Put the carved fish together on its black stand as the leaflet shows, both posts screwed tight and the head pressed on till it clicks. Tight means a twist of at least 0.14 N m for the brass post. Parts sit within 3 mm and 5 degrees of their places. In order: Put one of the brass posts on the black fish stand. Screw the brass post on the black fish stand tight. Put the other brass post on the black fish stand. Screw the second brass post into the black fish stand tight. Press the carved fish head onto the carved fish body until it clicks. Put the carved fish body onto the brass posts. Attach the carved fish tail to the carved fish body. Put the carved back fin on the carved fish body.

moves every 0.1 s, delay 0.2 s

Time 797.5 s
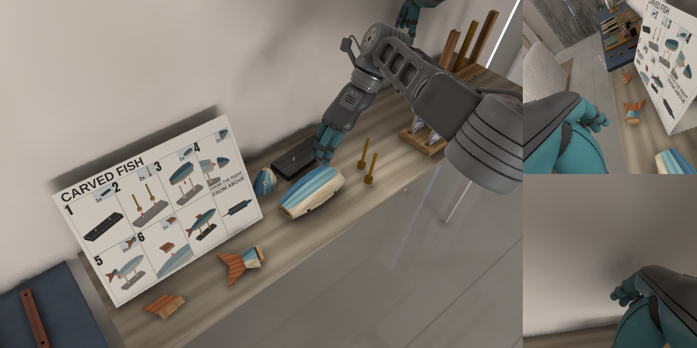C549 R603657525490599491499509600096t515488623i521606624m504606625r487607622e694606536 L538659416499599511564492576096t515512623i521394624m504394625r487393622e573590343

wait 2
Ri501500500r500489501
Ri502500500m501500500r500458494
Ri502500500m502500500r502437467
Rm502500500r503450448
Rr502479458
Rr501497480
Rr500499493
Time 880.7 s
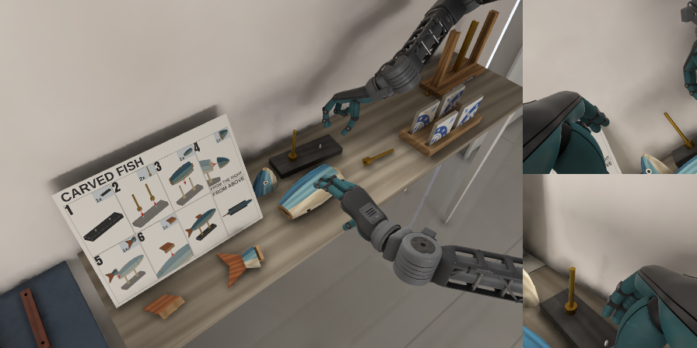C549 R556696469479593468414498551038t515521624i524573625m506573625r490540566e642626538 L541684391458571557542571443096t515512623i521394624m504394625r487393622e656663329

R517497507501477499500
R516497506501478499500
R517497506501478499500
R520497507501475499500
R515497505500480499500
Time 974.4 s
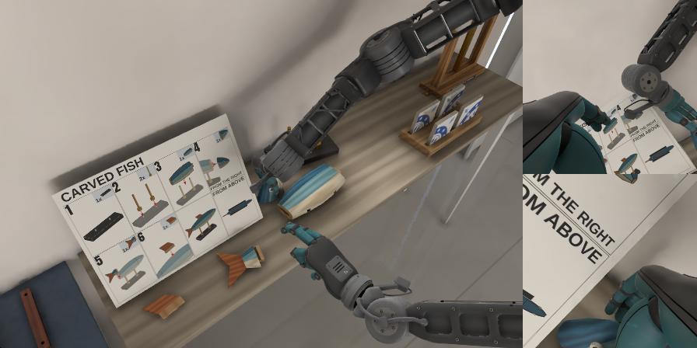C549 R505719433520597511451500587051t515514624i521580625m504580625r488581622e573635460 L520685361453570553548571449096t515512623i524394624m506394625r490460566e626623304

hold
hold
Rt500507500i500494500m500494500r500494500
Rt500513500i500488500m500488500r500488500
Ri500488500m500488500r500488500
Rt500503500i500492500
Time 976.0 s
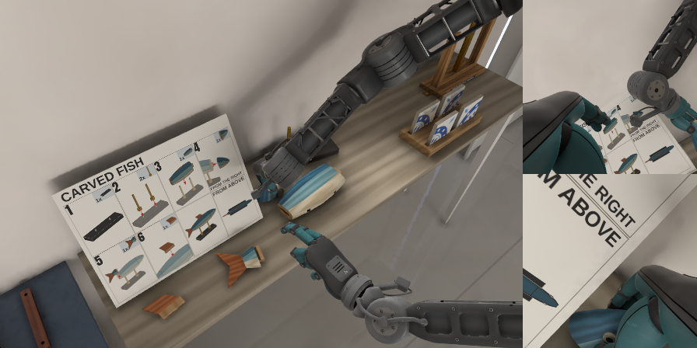C549 R506721433520597511451500587030t517525624i520570625m504570625r487566621e573635458 L520685361453570553548571449096t515512623i524394624m506394625r490460566e626623304

Lt500503499i500496498m500498499r500500501
Lt499511495i499487493m499492496r500500513
Lt500518489i498482489m499487492r498475542
Lt500518487i498479484m498481487r496438546
Rt502539483m500487496r501494498 Lt499513489m499487490r497412520
Lt498506493i499492491m499490491r500434496
hold
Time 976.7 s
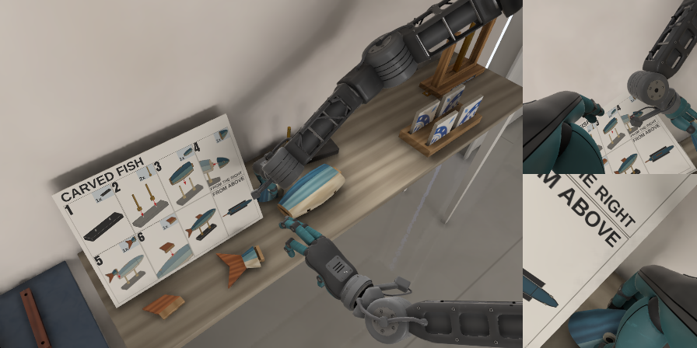C549 R506721433520597511451500587030t516525624i520570625m504570625r488566621e573635458 L520685361453570553548571449096t515534609i521374611m505374613r486401616e626623304

Lr501491495
R500499500 L502501498500499499500t502497504i500507506m500506506r500505505
R500492500 L513504489498494495500t502489510i500513511m500511510r500512510
R500484500 L524506479496488491500t501489509i500514511m500512510r500513510
R500480500t501539482r500495499 L528507476495487490500t500490506i500508505m500512508r500511508
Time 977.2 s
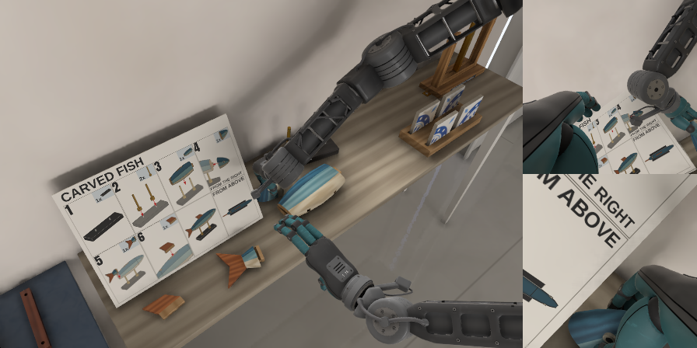C549 R505720433520597511451500587030t516525624i520570625m503569625r488566621e573635459 L522686360453572550552569450096t515532611i521376613m504376614r487376611e629622300

R501478499 L525506479495488491500t500494504i500507504m500506504r500506504
R504472495497498503500e497495526 L522506481495488492500t500496502m500504502
R510465490494495506500e500495538 L523506480496489492500t500497502m500502501
R517458487491492509500e503495544 L522506482496490492500t500500501i500502501r500501500
R519453483489491510500e505493542 L519505483496491493500t500500499i500504501m500503501
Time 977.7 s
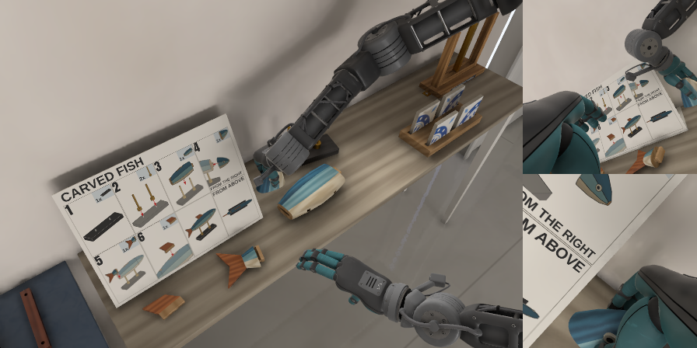C549 R507706431515599507448502585030t516525624i520570625m503570625r487566622e572633472 L536690347457584532574554459096t515520619i521388621m504387622r488386618e646622286

R518457483489492509500e505493534 L520506482496490493500t500501499i500500499m499500500
R516464484489493508500t500539483r501494498 L522507480496488492500t500498500i500499499m500499500
R516471485490493508500 L522507480496489491500m500499500
R515474486490493508500 L520505482496490492500
R515475485488493508500 L518505482496490493500
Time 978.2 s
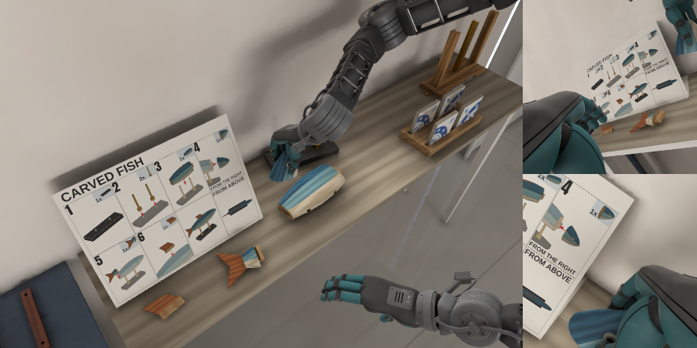C549 R516685421497599488435507576030t515525624i520570625m503570625r487566622e575630489 L547694336465592518588539471096t515519619i521389621m504388622r488387618e660626281

R517476484488493508500 L520506482496490493500
R518477484487493508500 L521507481496489492500
R517479483486493508500 L522507479496488491500
R516483484487493508500e507496516 L521506482496489492500
R516485484487493508500e507496515 L518505483496491493500
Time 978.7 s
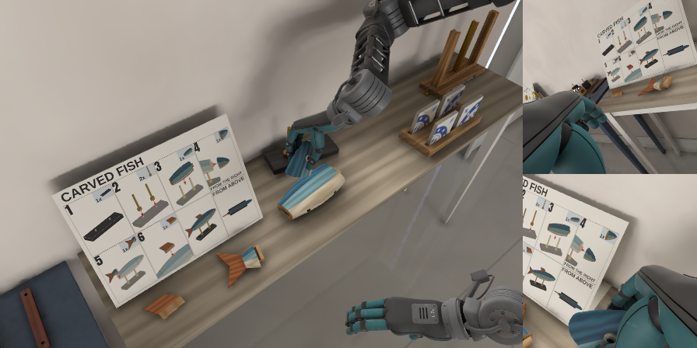C549 R525671411484591462423513563030t515525624i520570625m503570625r487566622e580629499 L560697324478598504597522490096t515518619i521389620m504388622r488387618e670626279

R518487482485492508500e509498515 L519507482496490492500
R520487480484492509500e511500515 L521507480495489492500
R519491482485493508500 L522507480496489492500
R517494483487493507500 L522507479496488491500
R517497482486493508500 L524508477495487490500
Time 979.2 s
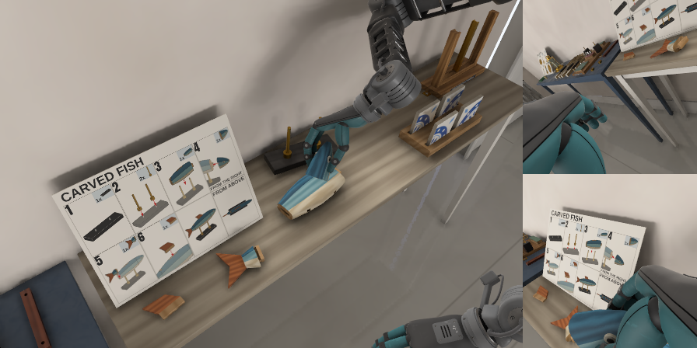C549 R535664400478574437413515548030t515525624i520570625m503570625r487566622e585628507 L572701313493600493599508508096t515518619i521389620m504388622r488387618e675625277

R519499480484492509500 L524508476495487490500
R520502479484492509500 L517505485496491493500
R519505480485492508500 L506502495
R517508482487492507500e513510501
R516511483488493507500e512511499
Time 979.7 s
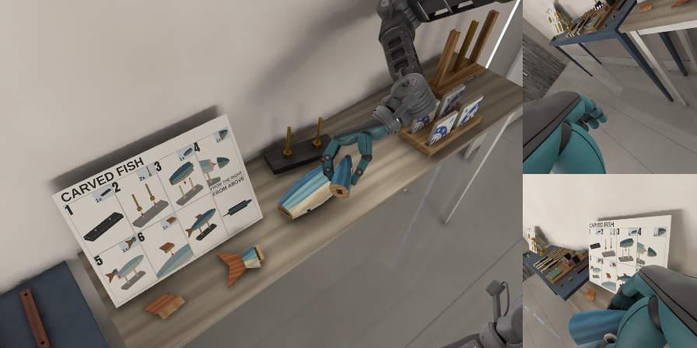C549 R545663388479551416406511531030t515525624i520570625m503570625r487566622e592633510 L580704305506599487597497523096t515518619i521389620m504388622r488387618e678624276

R517517479486492507500e523523494
R520525476485490508500e541537489
R520530477486490509500e554542483
R518531481489491508500e559540477
R510521490494495504500e541525483
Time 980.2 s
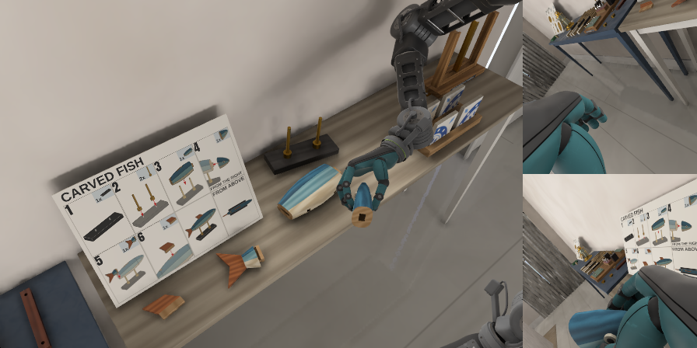C549 R554673377487528405401503514030t515525624i520570625m503570625r487566622e609648505 L580704305506599487597497523096t515518619i521389620m504388622r488387618e678624276

R503509497e517509493
R498500501e503501499
hold
hold
hold
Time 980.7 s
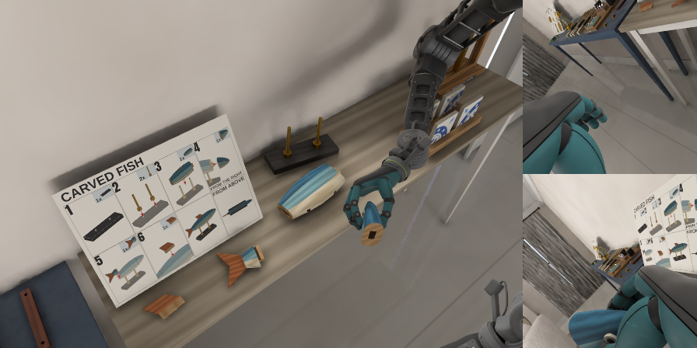C549 R557678374490522403400500510030t515525624i520570625m503570625r487566622e619654500 L580704305506599487597497523096t515518619i521389620m504388622r488387618e678624276

B500500498
B500500491
B500500482
B500500472
B500500464
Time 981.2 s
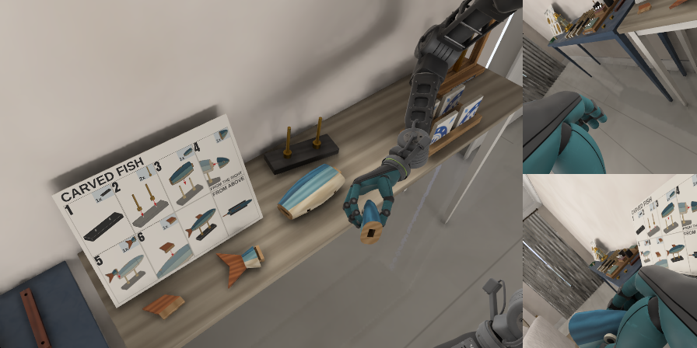C549 R556678377488522403401500513030t515525624i520570625m503570625r487566622e622654502 L578704307506599486598497520096t515518619i521389620m504388622r488387618e674624276

B500500455
B500500447
B500500440
B500500434
B500500429
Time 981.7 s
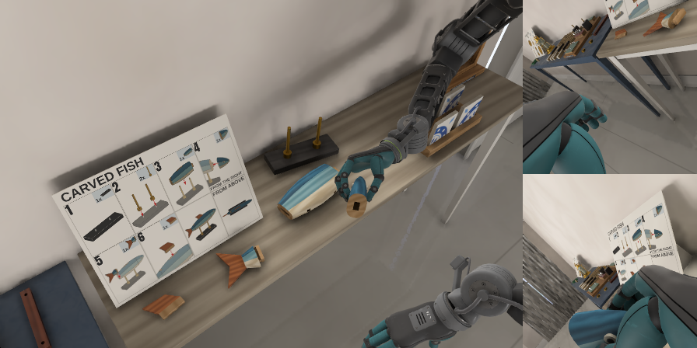C549 R552678398471522407405500530030t515525624i520570625m503570625r487566622e639654509 L561704325503599486600497503096t515518619i521389620m504388622r488387618e651624277

B500500425
Rt500539483m501486495 B500500422
B500500420
B500500418
B500500418
